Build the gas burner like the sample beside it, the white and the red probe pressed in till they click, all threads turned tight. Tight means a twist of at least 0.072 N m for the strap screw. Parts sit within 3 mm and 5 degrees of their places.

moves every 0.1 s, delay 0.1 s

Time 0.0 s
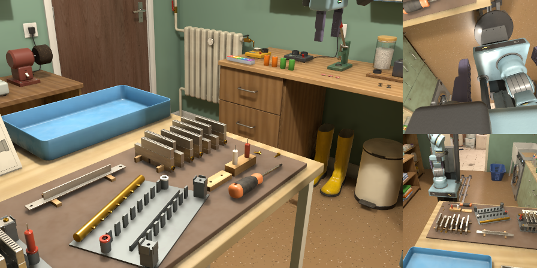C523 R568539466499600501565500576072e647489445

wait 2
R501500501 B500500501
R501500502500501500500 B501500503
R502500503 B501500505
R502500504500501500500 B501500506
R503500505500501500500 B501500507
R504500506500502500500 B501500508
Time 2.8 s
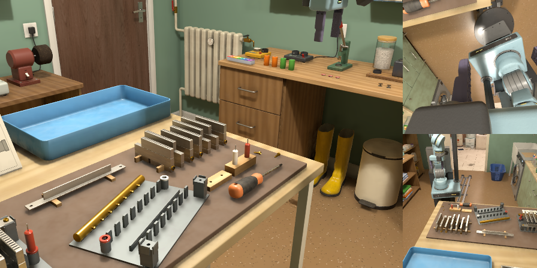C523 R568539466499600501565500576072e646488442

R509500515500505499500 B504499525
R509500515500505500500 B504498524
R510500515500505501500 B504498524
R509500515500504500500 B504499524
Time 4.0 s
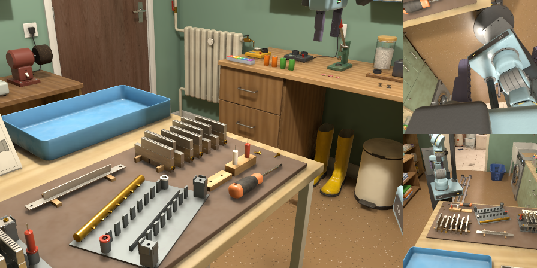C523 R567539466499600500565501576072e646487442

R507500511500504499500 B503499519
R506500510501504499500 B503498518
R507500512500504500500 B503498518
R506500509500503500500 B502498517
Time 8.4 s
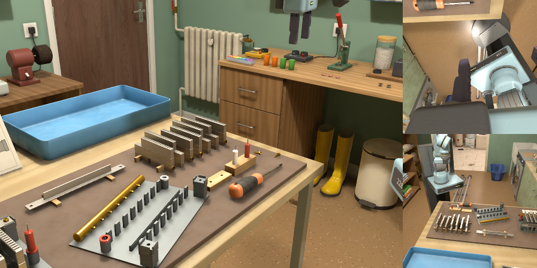C523 R551543462500600500548500588072e629468442

R472553494500491501460
R471554494501490500460
R470555494501490500461
R470555494500490501500
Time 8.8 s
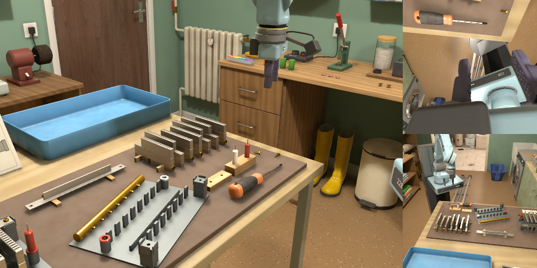C523 R539566459500600501535499594042e610474443

R472554494500491501500
R472553495500491500500
R478544496500493500500
R485535498500495501500
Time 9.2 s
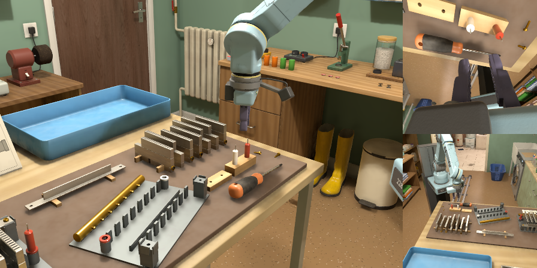C523 R526590456500600500521500598023e590486445

R492525498
R496517499
R499509500
hold
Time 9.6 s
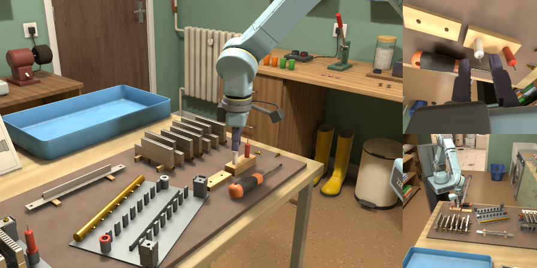C523 R523600456500600500518500598023e582493446

hold
R500503502
R500507503500499500500
R501513504
R501517503
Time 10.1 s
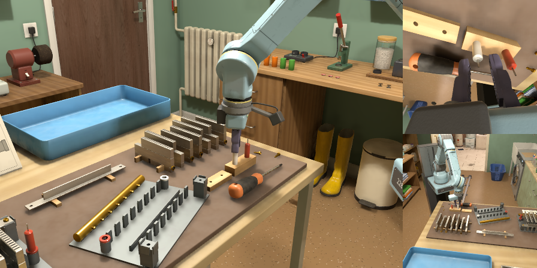C523 R523602456499600500518500598023e581494446

R500512502
R500506501
hold
hold
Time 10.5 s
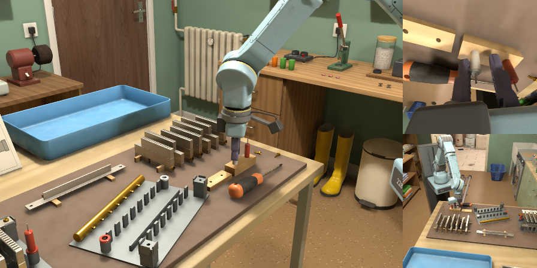C523 R523607457499600500517500598023e579497447

R500500500500500500477
hold
hold
hold
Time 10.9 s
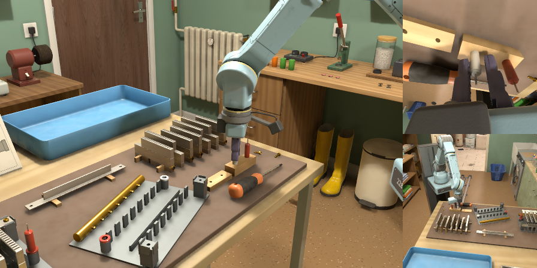C523 R523607457499600500517500598013e579497447

hold
hold
hold
hold
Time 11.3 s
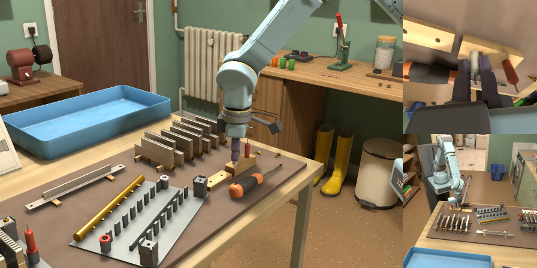C523 R523607457499600500517500598011e579497447

R500491500
R498483499
R492482495
R482486491500499500500
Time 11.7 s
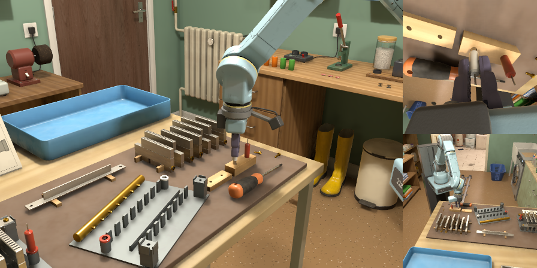C523 R523603457499600500517500598011e580495447

R467489483
R458493479500498500500
R453496476500497500500
R450496475500497500500
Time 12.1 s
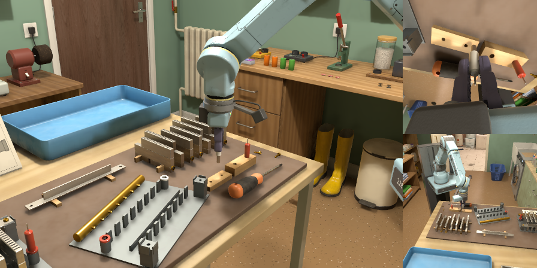C523 R511598451500600500516500599011e576499443

R452497476500498500500
R456498478500498501500
R465500483500498501500
R477502489
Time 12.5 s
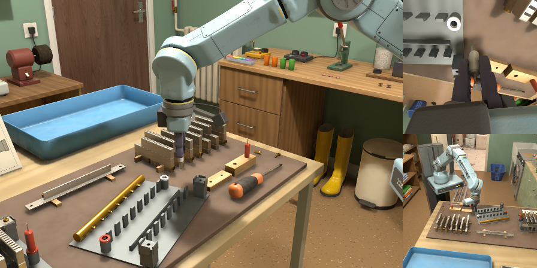C523 R490596440500600501512499599011e565514437

R488505494
R496507498
hold
hold
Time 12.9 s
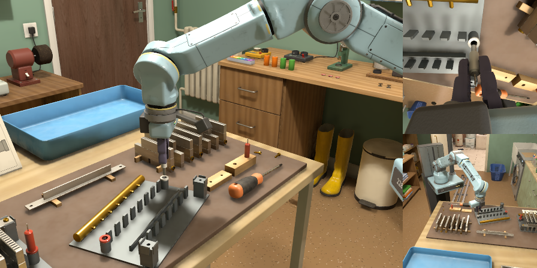C523 R483598437500600500511500599011e561522435

hold
R500502501500500501500
R500504501
R500507501499500501500
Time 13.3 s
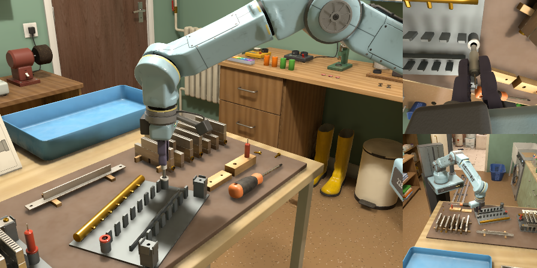C523 R484599437499600500511500599011e561521436

R500511500
R500513500
R500513500
R500512501
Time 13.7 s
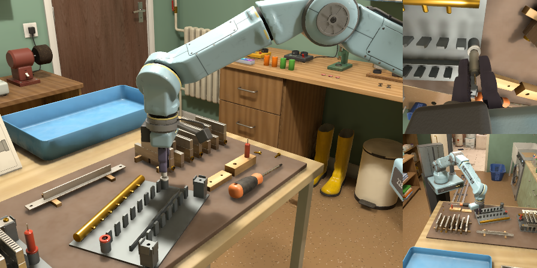C523 R483604437498600500511501599011e560523436

R500512501
R500513500
hold
R500513500500500500500
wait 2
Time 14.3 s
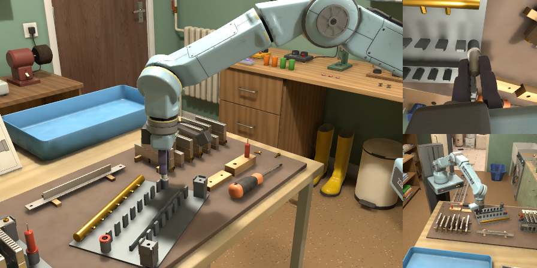C523 R483605437497600500511500599011e560524436

R500509500
R500505500
R500501500
R500498500500500500500
hold
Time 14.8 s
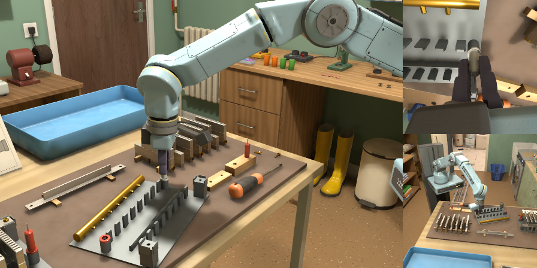C523 R483605437498600500511500599011e560523436

R500497500
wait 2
R500498500
R500499500500500500510
R500499500500500500507
hold
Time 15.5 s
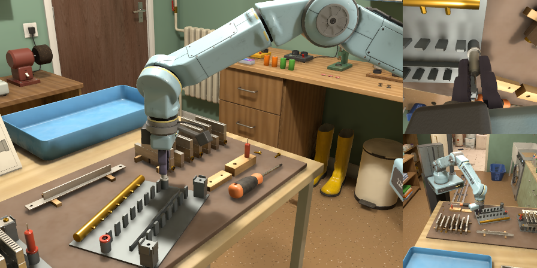C523 R483604437498600500511500599014e560523436

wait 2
R500499500
R500496499
R500484499
R502474500500499501500
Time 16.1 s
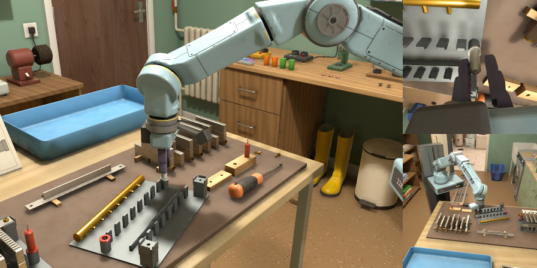C523 R483603437498600500511500599018e560523436

R508474504500498502500
R515479509499496503500
R525489515498493504500
R534498520498491506500
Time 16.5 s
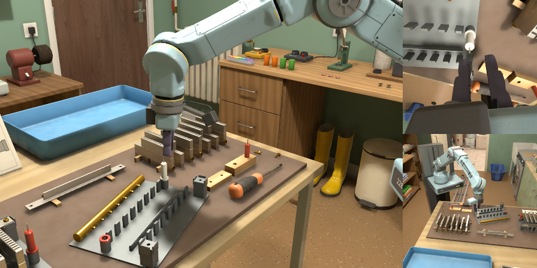C523 R487593438495600499507501600018e566513437

R541503523498490507500
R546504526499488508504
R548506528499487509500
R548506528499488510500
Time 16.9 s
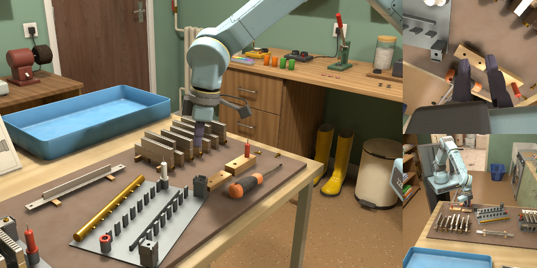C523 R504593449484599495491503600021e579497447

R548506527499488509500
R546506526500488509500
R537507521500490508500
R526507515500493505500
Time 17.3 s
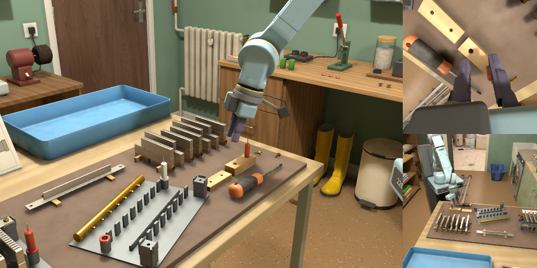C523 R525596461471595491472501596022e593487463

R515508508500496502500
R506508503500499501500
R501507501
hold
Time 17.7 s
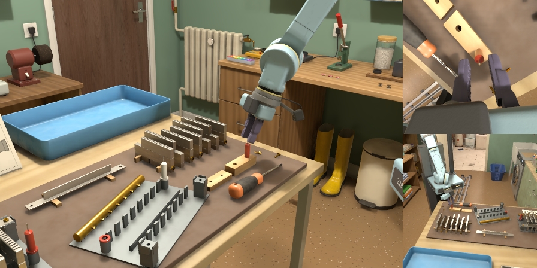C523 R532599466467594489466499594022e598487471

hold
hold
R499511502
R499522504
